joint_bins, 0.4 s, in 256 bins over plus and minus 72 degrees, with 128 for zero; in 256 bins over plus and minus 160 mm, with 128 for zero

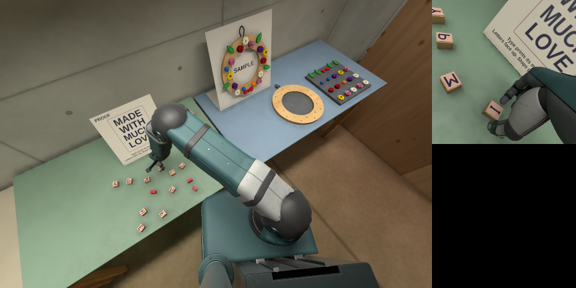R joints -50 68 92 -5 13, 397 436 37, -23 -7 -97, 75 62 -23, 20, tips 15 22 124, 15 71 125, 7 44 74. Torso joints 831. Base. Camera 5 168 945, 48 -4 -87, -8 -100 0

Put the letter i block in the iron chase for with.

127 132 125 127 128 28 128 130 128 128 124 128 128 128 128 128 128 128 128
